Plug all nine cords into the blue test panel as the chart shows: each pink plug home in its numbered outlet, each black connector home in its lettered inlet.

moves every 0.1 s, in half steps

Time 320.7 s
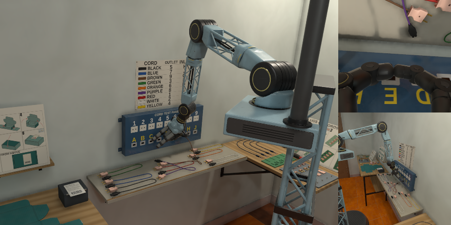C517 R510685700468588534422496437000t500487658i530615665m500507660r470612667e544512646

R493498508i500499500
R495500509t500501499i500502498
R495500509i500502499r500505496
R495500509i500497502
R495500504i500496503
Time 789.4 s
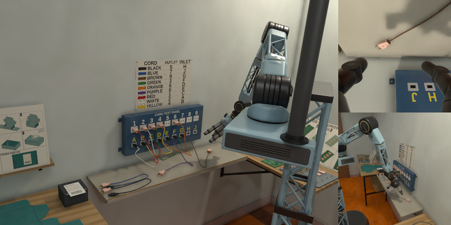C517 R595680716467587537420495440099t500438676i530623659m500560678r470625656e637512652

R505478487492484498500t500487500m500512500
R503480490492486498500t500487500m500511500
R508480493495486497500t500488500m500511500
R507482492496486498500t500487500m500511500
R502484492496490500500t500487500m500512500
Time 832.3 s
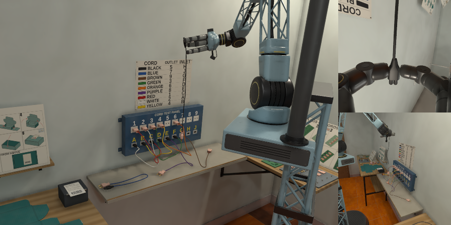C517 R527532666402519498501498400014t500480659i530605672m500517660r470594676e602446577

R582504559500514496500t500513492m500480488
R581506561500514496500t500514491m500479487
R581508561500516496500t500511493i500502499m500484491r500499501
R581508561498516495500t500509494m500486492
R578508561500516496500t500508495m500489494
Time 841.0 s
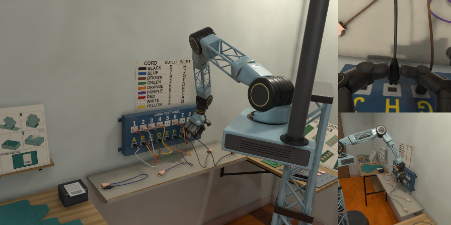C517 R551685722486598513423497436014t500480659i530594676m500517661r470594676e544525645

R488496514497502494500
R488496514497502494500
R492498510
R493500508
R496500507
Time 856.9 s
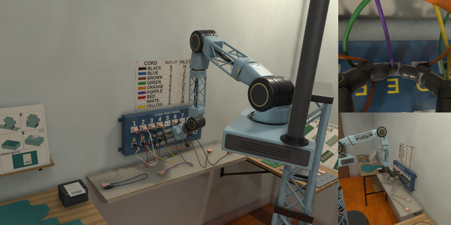C517 R510684700448564557421491439014t500480658i530625656m500517660r470625656e546525646

Rt500499500m500495500
Rm500495500
Rm500495500
Rm500495500
Rt500501500m500498499
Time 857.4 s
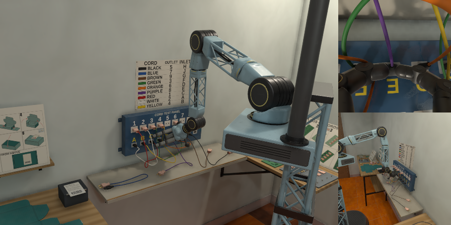C517 R510684700448564557422491439008t500479658i530625656m500510661r470625656e546525646

Rt500505499i500498502m500495497r500497503
Ri500496503m500495497r500496504
Ri500496504r500495504
Ri500496504r500494505
Ri500494505r500495504
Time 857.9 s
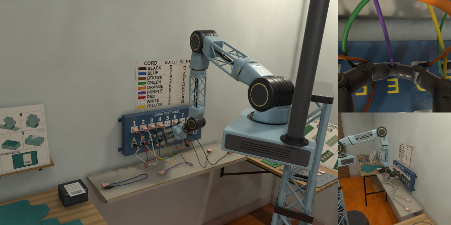C517 R510684700448564557422491439007t500480658i530623658m500510660r470620661e546525646

Ri500496503r500496503
hold
R498502504
hold
R498502504
hold
R496502503
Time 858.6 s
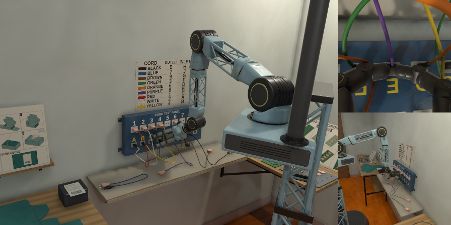C517 R510684700448564557422491438006t500480658i530618662m500510660r470617663e546525646

hold
R496500503
R494500506
R492502510
R491502511
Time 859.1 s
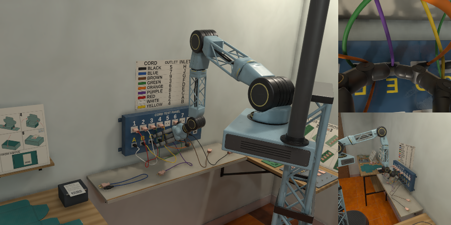C517 R510684700448564557422491438006t500480658i530618663m500510660r470617663e545525646

R490502515
R487502516
R487500516500502500500
hold
hold
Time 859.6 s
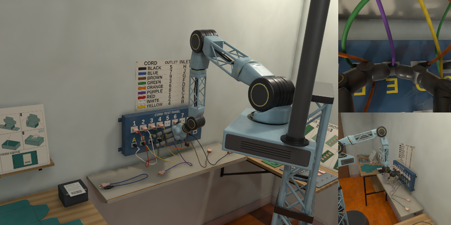C517 R510684700448564556422492438007t500481658i530618663m500511660r470617663e545525646

R491502511
R494502506e504502502
Re504502502
hold
hold
R496502503i500505496m500495498
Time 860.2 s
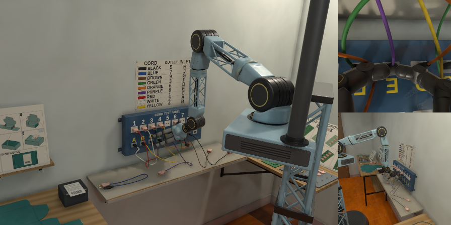C517 R510684700448564557422492438007t500481658i530618663m500510660r470617663e546525646

R500502500t500501499m500501499r500503498
Rt500497500i500505496m500508500r500506495
Rt500495500i500504496m500511500r500507494
Rt500494501i500503497m500510501r500506495
Rt500495500r500504496
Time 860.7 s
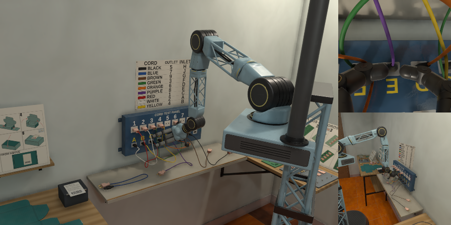C517 R510684700448564557422491439018t500477658i530622659m500519660r470624657e546525646

Ri500505495r500503498
R500498500
R504488493i500506494
R508478486t500499501i500503497r500499501
R510472485i500502498r500498502
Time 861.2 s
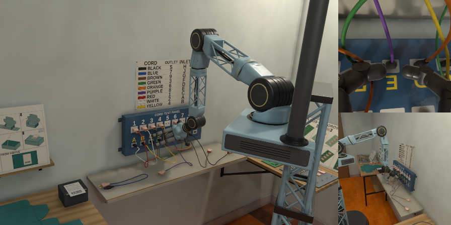C517 R510682699449564557421491439023t500475657i530623658m500521660r470627655e546522645

R509476487t500501501
R507488492i500504497
R501494498t500502500r500499501
R500498500i500502498
hold
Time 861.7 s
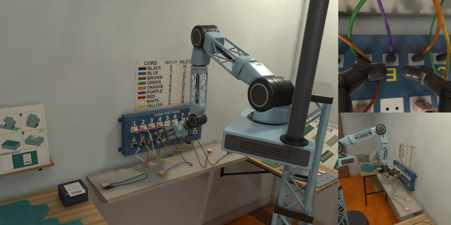C517 R512679697449564557421492439022t500476658i530625656m500521660r470624658e547519644

Rr500501499
hold
hold
Rt500500499r500501498
hold
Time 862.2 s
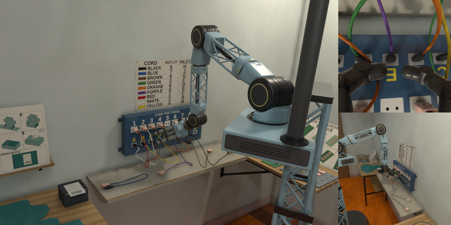C517 R512679697449564557421492439022t500476658i530625657m500521660r470623658e547519644

Rr500503496
Rr500506494
R501500498t500501500m500499500r500504495
R513494484t500504500m500496500r500503497
R527488467t500502499i500499501m500496498r500502498
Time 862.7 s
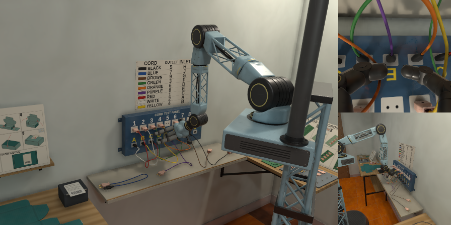C517 R514678695449564557421491439018t500478657i530624657m500519660r470621660e547518644

R537482454t500500501i500501500m500499500
R541482447t500502500m500498500e514480499
R542480445t500503499i500498501m500494498r500503497
R547478444t500500501i500499500m500500501r500504496
R551478441t500499500i500501499m500500501
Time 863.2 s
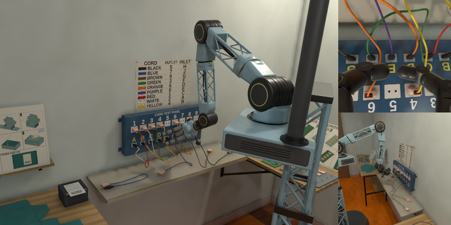C517 R525672680449564557421491439013t500479657i530620661m500516659r470620661e550512642

R552474439t500501501i500503497r500503497
R557472442500502500500i500503497e524478502
R565472449498504499500i500505496r500503497
R576476478495510497500i500503497r500503497
R584480510491520495500r500503497
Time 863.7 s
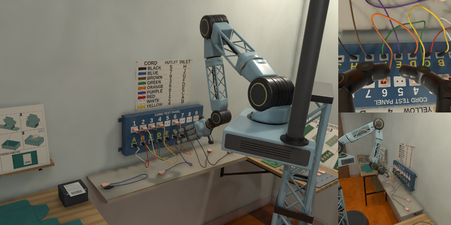C517 R543665669453566559417491444013t500481658i530620661m500517660r470617663e556506642

R584486538488526493500i500505496r500503497
R583490557488528493500i500505496
R581492565486530492500r500505496e544460490
R580494567486532492500i500503497e543462489
R576496569486532492500e536470493
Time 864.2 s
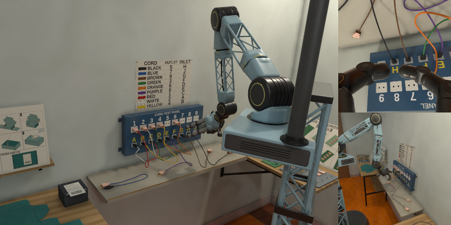C517 R566663685474576560405491470013t500481658i530624658m500517660r470619662e568496640

R573502570483532493500r500505496
R569508574482532495500r500505496
R564514574484534496500
R562518573484534496500
R558520573483534498500r500502498
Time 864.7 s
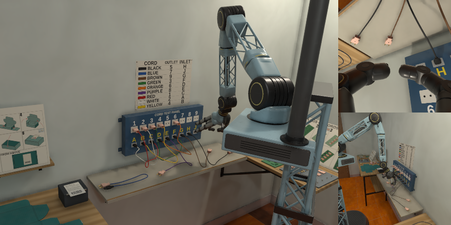C517 R583666702492584554400492498013t500481658i530624657m500517660r470623659e576495642

R556522572483534498500
R555522569485532498500
R544518556487526499500
R531510542491518500500
R519506524496510500500
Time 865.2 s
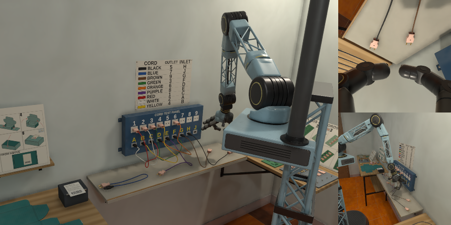C517 R597672719506590542403494525013t500481658i530624657m500517660r470623659e582501648

R507502508498504499500
hold
hold
hold
Rt500495506m500506505
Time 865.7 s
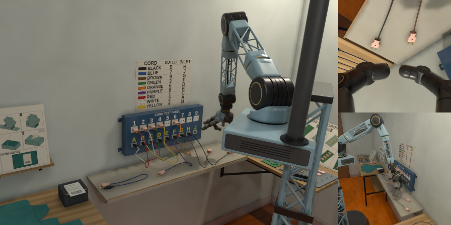C517 R597672720506591542404495526013t500480658i530624657m500517661r470623659e582502648

Rt500475518m500526517
Rt500451521m500553520
Rt500435512m500562512
Rt500447502m500544502
Rm500527496
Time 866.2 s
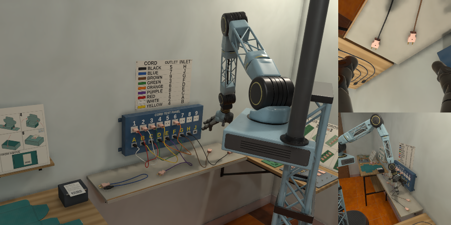C517 R597672720506591542404495526142t500416678i530624657m500582680r470623659e582502648

Rt500485496
hold
Rt500499500m500499500r500502498
R506510506503502499500t500504500m500494500
R513524514504506497500t500507500m500491500
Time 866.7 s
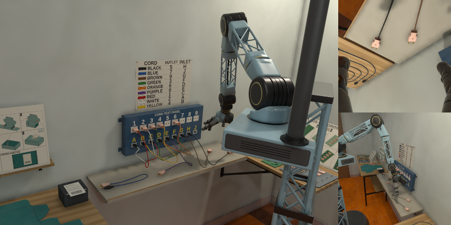C517 R598673721507590543404495527151t500411677i530624657m500585678r470622659e581502648

R515534518504508497500t500510500m500490500
R517534519504510497500t500510500m500490500
R518532517504508497500t500509500m500490500
R518532517504508497500t500508499m500489499
R517532519504508497500t500506499m500489500
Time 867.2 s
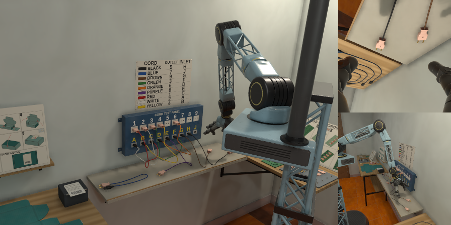C517 R603683726513589544406496535122t500424676i530624657m500569678r470622659e577513653

R517532519505508496500t500506499m500489500
R518532517505508496500t500507499m500489500
R516534516504508497500t500508500m500488500
R517532519504508497500t500509500m500488500
R518532517504508497500t500509500m500488500
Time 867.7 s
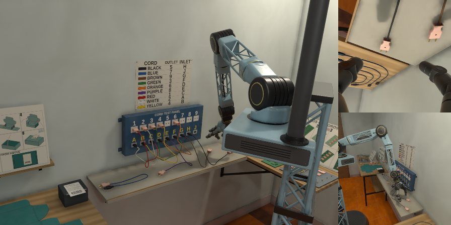C517 R608691731518587546409497542095t500434676i530624657m500552678r470622659e572524657

R515532518505508496500t500509500m500488500
R517532519505508496500t500509500m500488500
R517532519504508497500t500510500m500488500
R518532517504508497500t500510500m500488500e491544509
R518532517504508497500t500510500m500488500
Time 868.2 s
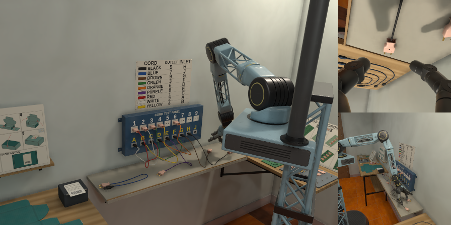C517 R613700736524585547413498549065t500446676i530624657m500535678r470622659e568537659

R515534518504508497500t500510500m500495500
R515532518505508496500t500511500m500495500
R517532519506508497500t500512500m500497500
R515532518505508498500t500512500
R516530516504508497500t500512500m500498500
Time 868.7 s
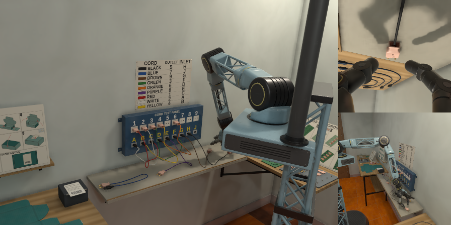C517 R618709741530583548417498555043t500462676i530624657m500528678r470622659e564550661

R510518510t500501500m500497500
Rt500507498i500497503m500487496r500500499
Rt500502500i500501500m500500501r500503497
Rt500505500m500503501r500503497
R500502500t500502501i500501499m500508502
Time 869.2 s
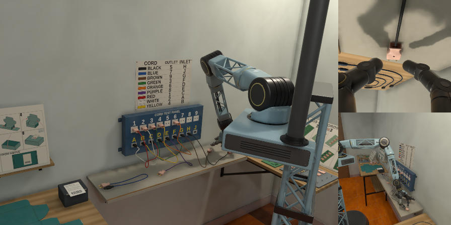C517 R618711742531582548417498556034t500468676i530624658m500526678r470620661e563554661

R498514499r500505496
R500530496i500501499
R500536496
R498530499
R498518499
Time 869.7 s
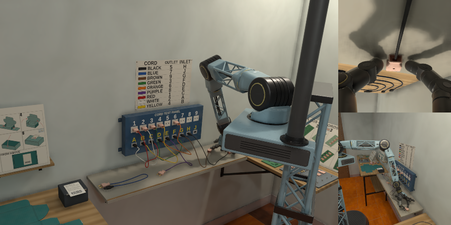C517 R618717742531582548417498556036t500469676i530624658m500529678r470625657e562560661

Ri500502498
hold
R498508499
hold
R500508500502498505500
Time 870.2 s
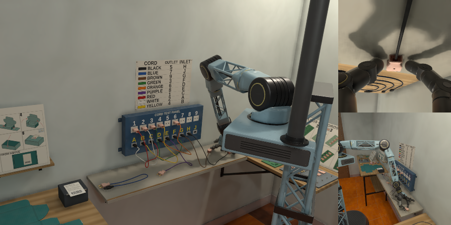C517 R618717741530582549417497556036t500469676i530624657m500529678r470625657e562560661

R501508503505500512500i500501499
R503508504503500511500
hold
hold
R496510503498498495500
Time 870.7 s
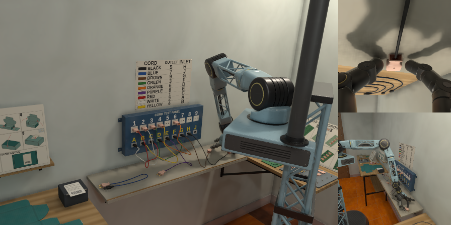C517 R619717742527583549418494556036t500469676i530623658m500529678r470625657e569557663

R495510504496498486500t500501500i500501499m500498500
R494508503497500489500t500504500m500494500
R497506501499500497500
Rt500505500m500494500
Rt500504500m500494500
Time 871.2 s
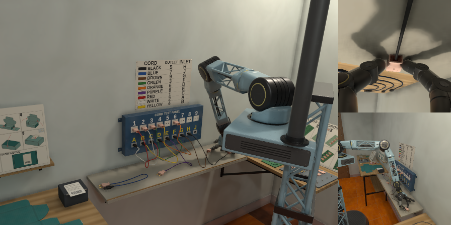C517 R619718742532582547417500556027t500472675i530623659m500522678r470625657e560562660

Rt500504501i500502498m500494500
Rt500504500m500494500
Rt500505500m500494500
Rt500506500m500499500
Rt500502500
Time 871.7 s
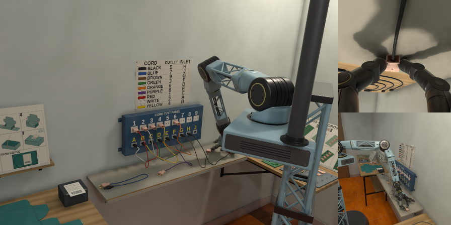C517 R619717742533582548417500556019t500475676i530622659m500517679r470625657e560562660

Rt500508497i500501499m500487494r500498502
Rt500516493i500497502m500473487r500494505
Rt500523490i500493505m500465481r500493506
Ri500492506m500468483r500492506
Ri500493505r500492506
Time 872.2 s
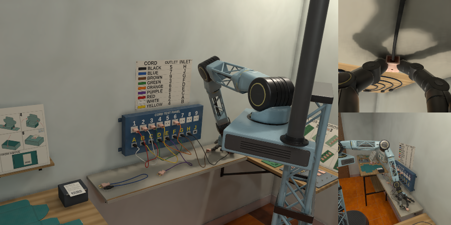C517 R618718742532582548417500556014t500476675i530615665m500514677r470617663e560562660

Ri500494504r500492506
Ri500495504r500492505
Rr500492505
Ri500496503r500492505
Rr500492505
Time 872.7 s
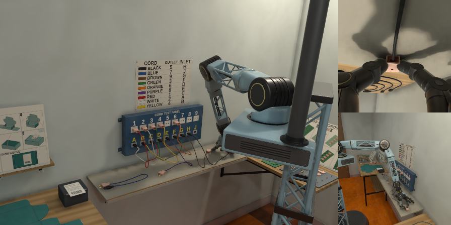C517 R618718742531582548417498556014t500477675i530613667m500514677r470606670e562561661

R501502498r500492505
R498486492
R494468485
R490460485
R489464487t500516494i500498501m500475489r500499500
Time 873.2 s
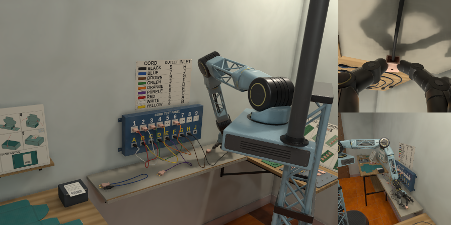C517 R617711739532582548417499556014t500477675i530609670m500514677r470599675e559556660

R493478492t500513495m500479491r500499500
Rt500509497m500486495r500498501
Ri500497501r500497501
Ri500496502
R498496499i500495502m500485494
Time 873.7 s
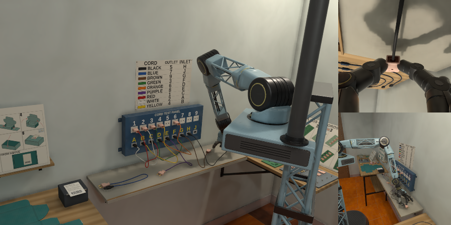C517 R616709739532582548417500556015t500476675i530604672m500515678r470595676e558553659

R491480491500494500500i500494503r500499500
R480462482500488500500
R472442473501484498500t500511497i500494503m500483493
R466430467499482497500t500513495m500480491
R461424463498480499500t500515494m500477489e509404480
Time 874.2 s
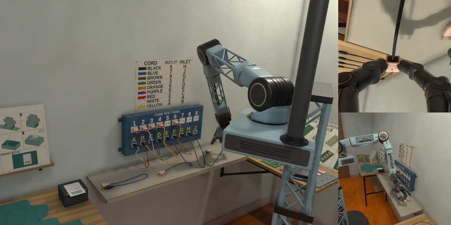C517 R609696733526581552410501544015t500476675i530596676m500514678r470594676e557539656

R460422462500478500500t500518493m500474487e515402476
R459420459500476500500t500519492i500499500m500471485e509408471
R454422459500474500500t500521491m500468483
R451424457500472500500
R451428457498472499500
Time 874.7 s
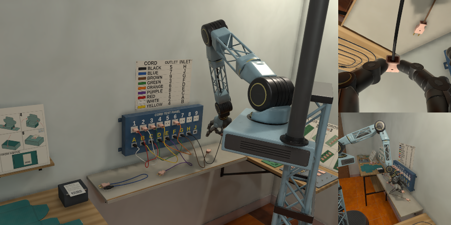C517 R597675721514581557402501522014t500477675i530595676m500514677r470594676e559514647

R447430455498472499500
R444432453500472500500
R444434453500470500500
R442436452500468500500
R440440451499468502500e526430457
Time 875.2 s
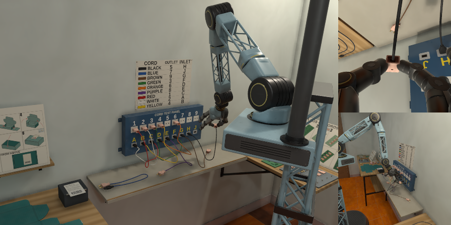C517 R581657709498581558400502494014t500477675i530595676m500514677r470594676e560493635

R436444451499470502500e526436457
R434452450500470500500e517444457
R429460447500468500500e509454459
R424468447497470501500
R420478447497472501500
